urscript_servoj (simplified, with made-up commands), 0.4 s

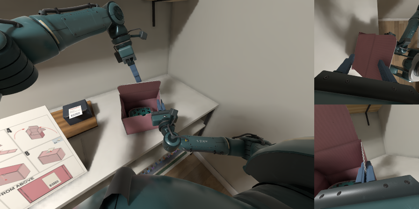R joints 31 39 -70 121 -54 -76 90, 500 -143 977, 99 -7 12, -7 -100 -4, 3. L joints 110 -4 -102 39 130 -94 -45, 541 -52 1110, -15 -25 -96, -99 0 15, 69. Torso joints 384. Base. Head -15 41. Camera 110 -23 1320, 72 -20 -66, -27 -96 0
right: servoj([0.5488, 0.6796, -1.2148, 2.1099, -0.9359, -1.3196, 1.5688])
right: rq_move(249)
left: servoj([1.9246, -0.0725, -1.7795, 0.6765, 2.2615, -1.6368, -0.7865])
left: rq_move(95)
set_torso([0.384])
set_base([0.000, 0.000, 0.0000])
set_head([-0.2692, 0.7208])

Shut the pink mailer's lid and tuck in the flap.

right: servoj([0.5485, 0.6766, -1.2128, 2.1058, -0.9213, -1.3299, 1.5601])
right: rq_move(247)
left: servoj([1.9172, 0.0382, -1.8008, 0.9584, 2.2524, -1.4922, -0.6707])
set_base([0.000, 0.000, -0.0001])
